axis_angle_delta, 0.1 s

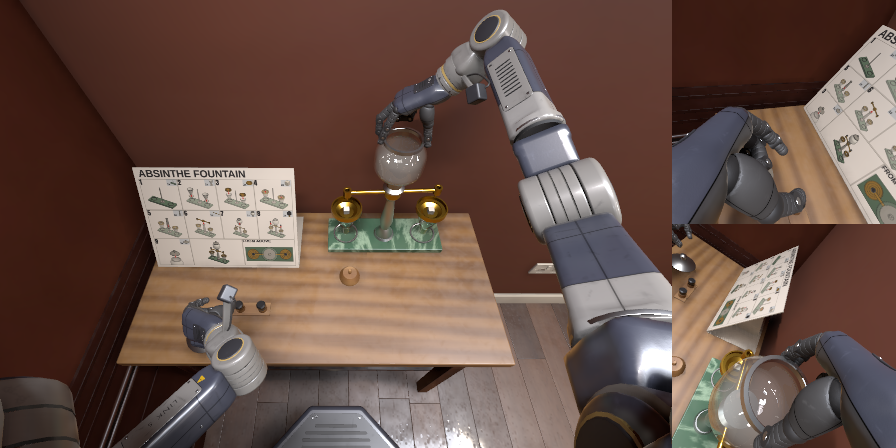R 661 -151 388, 0 1 -100, 18 98 1, 86, tips 15 -3 126, 23 98 126, 6 98 126, -10 40 63, -21 40 58. L 372 262 176, 71 0 -71, 0 -100 0, 26, tips 15 -18 124, 15 -75 126, 6 -44 74, -10 -40 66, -22 -39 60. Base. Head 0 54. Camera 107 -1 834, 59 0 -81, 0 -100 0

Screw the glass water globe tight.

right position: 0.0 0.1 -0.1; rotation: -0.05 0.04 -1.00 9.3; gripper: 7.0; thumb: 0.0 1.0 0.1; index: 0.0 -0.5 0.1; middle: 0.0 -0.5 0.0; ring: 0.0 0.0 -0.2; little: 0.1 0.0 -0.2
left position: 0.0 0.0 0.0; rotation: -0.86 0.51 0.08 0.1; gripper: 2.6; thumb: 0.0 0.0 0.0; index: 0.0 0.0 0.0; middle: 0.0 0.0 -0.1; ring: 0.0 0.0 0.0; little: 0.0 0.0 0.0
base: 0.0 0.0 0.0
head: 0.1 0.0
